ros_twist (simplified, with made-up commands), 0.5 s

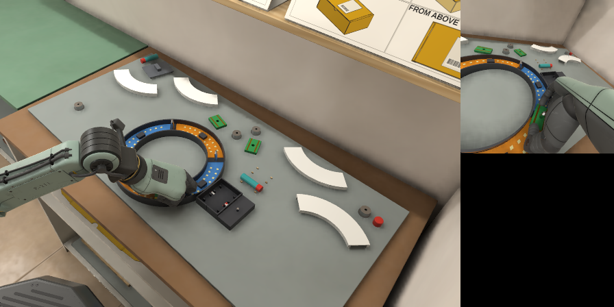R 339 -415 782, 21 17 -96, 27 -96 -11, 28, tips 23 24 130, 22 88 130, 8 54 76, -14 52 67. Base. Camera -176 -660 1510, 68 12 -72, 22 -97 5

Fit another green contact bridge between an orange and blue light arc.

twist: {linear: {x: 0.000, y: 0.001, z: 0.003}, angular: {x: 0.00, y: 0.00, z: 0.00}}
gripper: {position: 0.030}
thumb: {thumb_x: -0.001, thumb_y: -0.022, thumb_z: 0.007}
index: {index_x: -0.002, index_y: 0.019, index_z: 0.005}
middle: {middle_x: 0.000, middle_y: 0.000, middle_z: 0.000}
ring: {ring_x: 0.000, ring_y: 0.000, ring_z: 0.000}
cmd_vel: {linear: {x: 0.000, y: 0.000}, angular: {z: 0.000}}
